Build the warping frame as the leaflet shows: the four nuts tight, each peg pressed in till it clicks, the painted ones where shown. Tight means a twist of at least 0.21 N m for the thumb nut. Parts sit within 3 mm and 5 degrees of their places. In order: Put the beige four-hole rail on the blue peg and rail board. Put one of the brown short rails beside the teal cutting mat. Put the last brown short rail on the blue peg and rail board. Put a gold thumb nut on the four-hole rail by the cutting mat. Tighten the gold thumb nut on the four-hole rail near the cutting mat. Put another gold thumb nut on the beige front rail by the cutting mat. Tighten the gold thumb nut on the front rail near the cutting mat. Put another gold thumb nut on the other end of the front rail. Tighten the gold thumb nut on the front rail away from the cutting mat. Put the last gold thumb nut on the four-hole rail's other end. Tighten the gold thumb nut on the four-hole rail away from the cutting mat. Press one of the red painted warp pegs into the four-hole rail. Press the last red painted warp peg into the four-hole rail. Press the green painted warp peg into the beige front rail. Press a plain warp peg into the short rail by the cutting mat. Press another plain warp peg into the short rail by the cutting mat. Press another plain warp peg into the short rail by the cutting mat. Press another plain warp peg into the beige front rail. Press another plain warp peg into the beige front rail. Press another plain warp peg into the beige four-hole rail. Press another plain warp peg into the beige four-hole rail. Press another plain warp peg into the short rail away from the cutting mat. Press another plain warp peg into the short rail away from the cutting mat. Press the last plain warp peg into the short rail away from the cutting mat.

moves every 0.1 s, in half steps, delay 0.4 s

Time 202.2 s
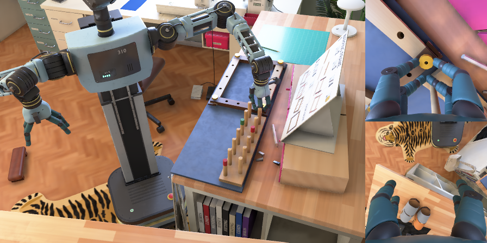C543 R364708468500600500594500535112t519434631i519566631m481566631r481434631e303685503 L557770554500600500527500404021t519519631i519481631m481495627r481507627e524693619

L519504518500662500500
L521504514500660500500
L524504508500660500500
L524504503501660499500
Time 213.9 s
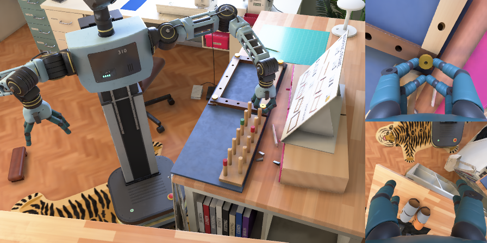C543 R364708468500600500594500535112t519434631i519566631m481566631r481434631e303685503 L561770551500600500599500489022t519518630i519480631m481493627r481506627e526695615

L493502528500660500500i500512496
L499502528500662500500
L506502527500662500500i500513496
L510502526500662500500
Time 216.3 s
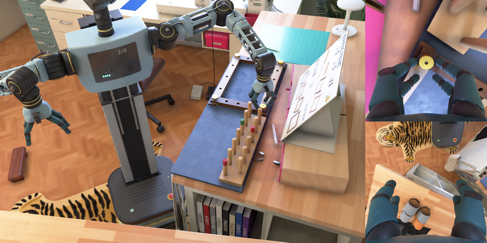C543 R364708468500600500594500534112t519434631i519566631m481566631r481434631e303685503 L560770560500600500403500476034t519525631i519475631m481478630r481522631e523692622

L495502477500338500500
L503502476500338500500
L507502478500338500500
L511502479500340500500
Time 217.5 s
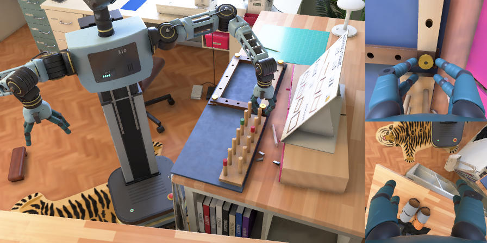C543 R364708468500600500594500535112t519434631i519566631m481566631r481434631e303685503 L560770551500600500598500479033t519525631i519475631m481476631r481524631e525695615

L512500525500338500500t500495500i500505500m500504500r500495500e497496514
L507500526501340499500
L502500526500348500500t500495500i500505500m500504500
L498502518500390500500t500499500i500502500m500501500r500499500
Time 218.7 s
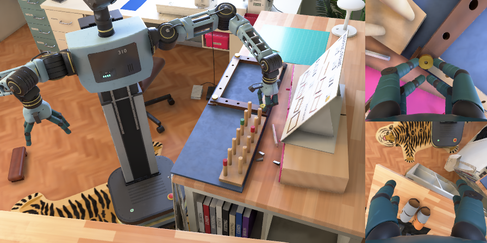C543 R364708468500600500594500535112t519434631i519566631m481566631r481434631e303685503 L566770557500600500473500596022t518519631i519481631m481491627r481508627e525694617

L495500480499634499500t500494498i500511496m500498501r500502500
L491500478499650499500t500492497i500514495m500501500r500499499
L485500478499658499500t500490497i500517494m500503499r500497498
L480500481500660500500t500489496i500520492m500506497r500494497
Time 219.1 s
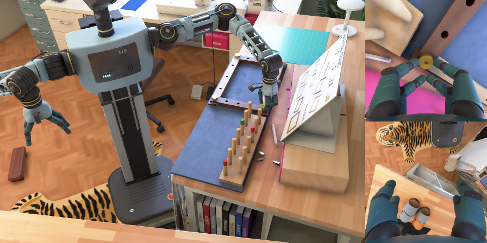C543 R364708468500600500594500535112t519434631i519566631m481566631r481434631e303685503 L566770556500600500486500599023t518519630i519480631m481492627r481508627e525695617

L477500486500660500500t500487496i500522491m500507497r500492497
L473500492500660500500t500485495i500524490m500509496r500491496
L472500496500660500500t500485494i500525489m500510495r500490495
L471500504499660499500m500509495r500491495
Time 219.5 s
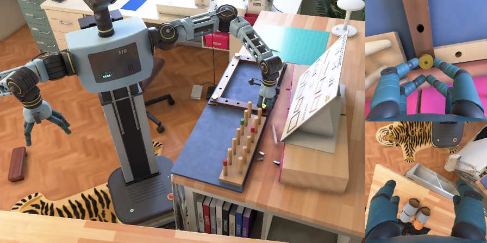C543 R364708468500600500594500535112t519434631i519566631m481566631r481434631e303685503 L565770552500600500563500577023t518519630i519480631m481493627r481507626e526696615

L473500509499660499500i500524490r500492496e495490515
L475500514500660500500e492492521
L478500520500660500500
L483500523500660500500
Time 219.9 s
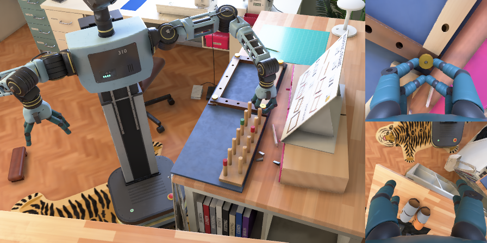C543 R364708467500600500594500534112t519434631i519566631m481566631r481434631e303685503 L562770551500600500599500511022t518519630i519481631m481494626r481506626e526696615

L487500528500660500500
L493500528500660500500
L499500528500660500500
L504500526499660499500i500524489r500491496
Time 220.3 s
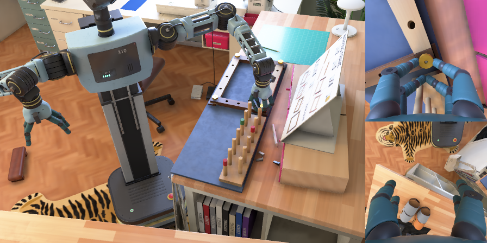C543 R364708468500600500594500535112t519434631i519566631m481566631r481434631e303685503 L557770552500600500563500422021t518518630i519481631m481494626r481506626e525694617

L510500523499660499500e492494515
L515500522499660499500e492496515
L519500515500662500500e495502510
L521500511500662500500
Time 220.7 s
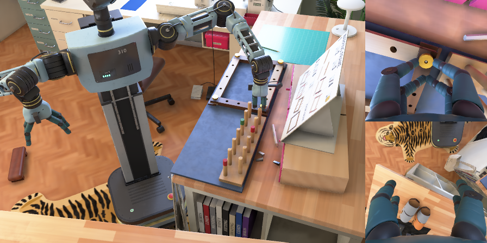C543 R364708468500600500594500535112t519434631i519566631m481566631r481434631e303685503 L557770557499600500479500402021t518518630i519481631m481494626r481506626e523692620

L522500504500662500500
L524500500500660500500
L522500494499660499500
L520500490499652499500t500490497i500519493m500506497r500494497
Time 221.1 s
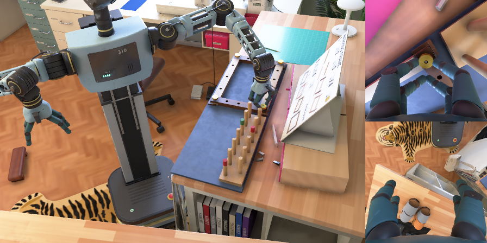C543 R364708468500600500594500535112t519434631i519566631m481566631r481434631e303685503 L559770560500600500411500455021t518518630i519481631m481494626r481505626e522691622

L512500489500614500500t500497499i500506498m500502499r500498499
L503500494500560500500t500501500i500499500m500499500r500501500
L493500501500482500500t500503500i500497500m500497500r500503500
L484500509500418500500t500504500i500496500m500496500r500504500
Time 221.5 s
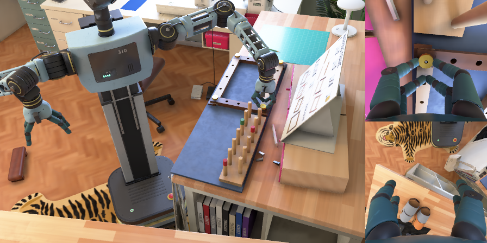C543 R364708468500600500594500535112t519434631i519566631m481566631r481434631e303685503 L563770560500600500409500541021t518518630i519481631m481494626r481505626e523693621

L478500512500376500500
L476500509500356500500t500501500m500494501r500506501e491494519
L474502504500348500500m500491503r500510503e492494515
L473502497500346500500t500501501m500490504r500511504e495498510
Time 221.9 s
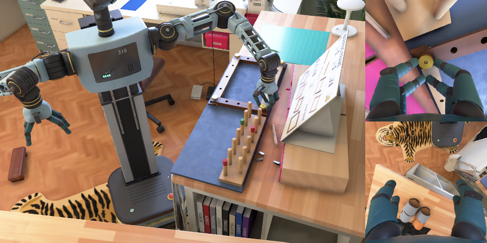C543 R364708468500600500594500534112t519434631i519566631m481566631r481434631e303685503 L564770559500600500423500563027t518521630i519478631m481491627r481508626e524693619

L475502493500346500500m500491503r500510503
L476502489500346500500m500494502r500507502
L481500485500346500500m500496501
L484500482500346500500
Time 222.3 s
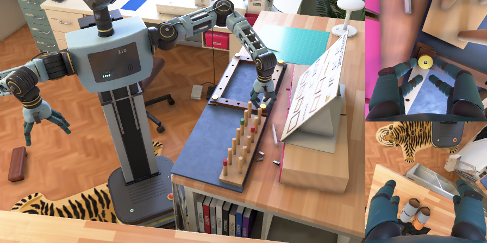C543 R364708468500600500594500534112t519434631i519566631m481566631r481434631e303685503 L561770560500600500400500491031t518523630i519476631m481484628r481515628e523692621

L488500478500346500500m500498500
L493502477500346500500r500501500
L498502477500346500500m500499500
L504502478500346500500
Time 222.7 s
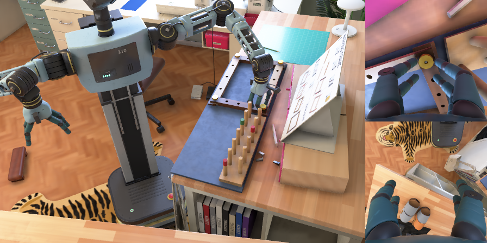C543 R364708468500600500594500534112t519434631i519566631m481566631r481434631e303685503 L557770558500600500442500419032t518524631i519476631m481477631r481523631e523692621

L509502481500346500500
L512502481500346500500
L518500484499346499500
L520500490500346500500
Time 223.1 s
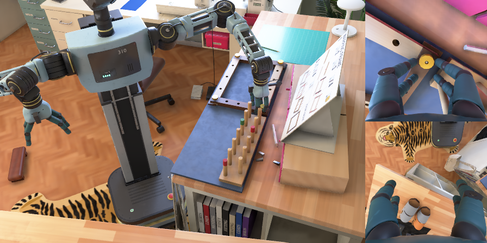C543 R364708468500600500594500535112t519434631i519566631m481566631r481434631e303685503 L557770554500600500524500403032t518524631i519476631m481476631r481524631e524692619

L523502495500346500500
L523502501500346500500
L522502504500346500500
L521500511500346500500t500495500i500505500m500504500r500496500
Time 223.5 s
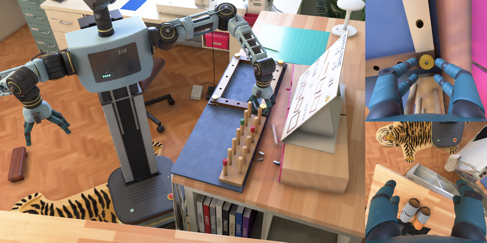C543 R364708468500600500594500535112t519434631i519566631m481566631r481434631e303685503 L559770551500600500589500454032t518524631i519476631m481476631r481524631e525694616

L519500515500346500500e500502506
L515500519500354500500t500495500i500505500m500504500r500496500e498500510
L509502516500394500500t501500500i500504500m500504500r500496500
L504502510t500494498i500510497m500508498r500492498
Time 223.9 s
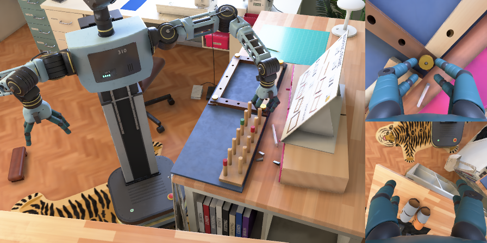C543 R364708468500600500594500535112t519434631i519566631m481566631r481434631e303685503 L563770551500600500593500537032t518524631i519476631m481476631r481524631e526695615

Lt500488495i500519492m500517493r500483493
Lt500483493i500526488m500522490r500478490
hold
Lt500483493i500526488m500511495r500489495
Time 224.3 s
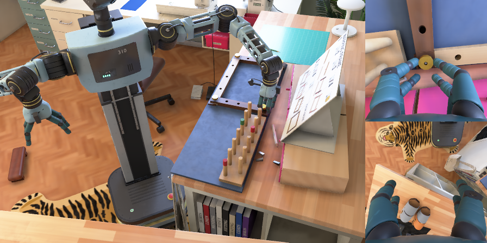C543 R364708468500600500594500535112t519434631i519566631m481566631r481434631e303685503 L565770554500600500545500590025t519520631i519479632m481481631r481519631e526696615

L497500500501508499500t500484494i500525489m500508496r500492496
L495500494501546499500t500485495i500524490m500507497r500493497
L489500488500592500500t500486495i500523490
L484500485500628500500i500522491m500506497r500494497
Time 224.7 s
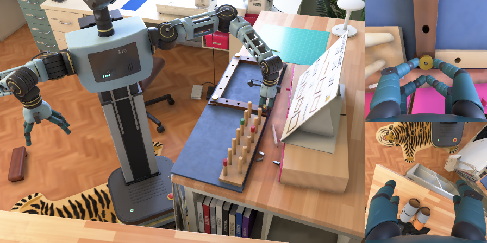C543 R364708468500600500594500535112t519434631i519566631m481566631r481434631e303685503 L566771554500600500539500592021t519518630i519481631m481494626r481506626e526696615

L479500486500646500500t500486496i500521492m500505498r500495498
L475500490500652500500t500487496
L473500495500652500500
L473500500500654500500t500488496i500518493m500503499r500497499
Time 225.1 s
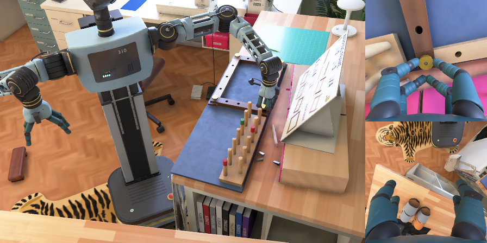C543 R364708468500600500594500535112t519434631i519566631m481566631r481434631e303685503 L565770553500600500564500577021t519518630i519481631m481494626r481506626e526696615

L473500506500654500500t500489496i500516494m500501499r500499499
L474500510500654500500t500490497i500515495m500500501r500500501
L477500516500654500500t500491497i500514495m500499500r500501500e492490521
L479500519500654500500
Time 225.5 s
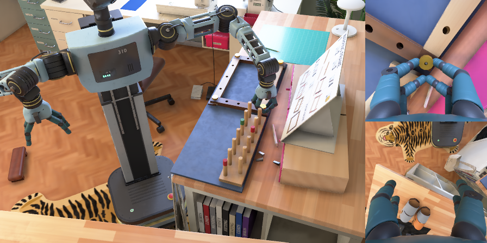C543 R364708468500600500594500535112t519434631i519566631m481566631r481434631e303685503 L562770551500600500600500504021t519519631i519481631m481494626r481506626e526696615

L485502522500654500500i501513495m500499500r500501500
L490502525500652500500i501513496
L495500527500652500500i501514495m500501500r500499500
L500502527500654500500t500490497i501515495m500502500r500498500
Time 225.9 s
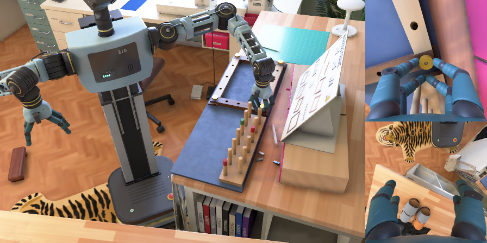C543 R364708468500600500594500535112t519434631i519566631m481566631r481434631e303685503 L558770552500600500568500427022t519519631i519481631m481492627r481507627e525694617

L504502526500654500500i501515495
L510502523500654500500i501515495e492496515
L513502520500646500500t499493498i501511497m500501500r500499500
L512502513500608500500t500497499i500504499m500500499r500500499
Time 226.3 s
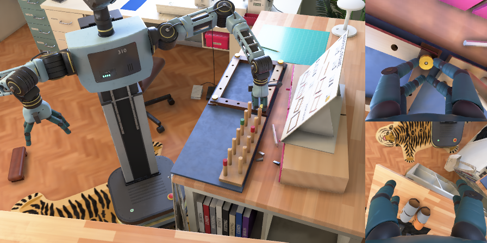C543 R364708468500600500594500534112t519434631i519566631m481566631r481434631e303685503 L557770556500600500490500401022t519519631i519481631m481492627r481508627e523692620

L508502509500566500500t500501500i500499500m500499500r500501500
L504502502t500503500i500497500m500497500r500503500
Lt500505500i500495500m500495501r500505501
Lt499505500i500494500m500489502r500512502
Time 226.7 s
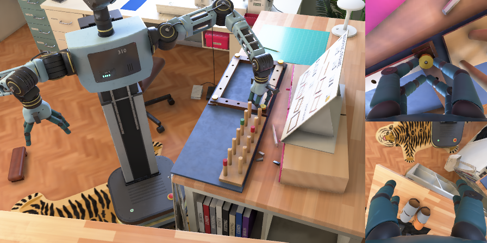C543 R364708468500600500594500535112t519434631i519566631m481566631r481434631e303685503 L558770560500600500420500440022t519519631i519481631m481493627r481507627e522691622

Lt499502500i500494500m500488503r500512503
Li500495500m500489503r500511503
Li500496500r500507502
Lm500496501
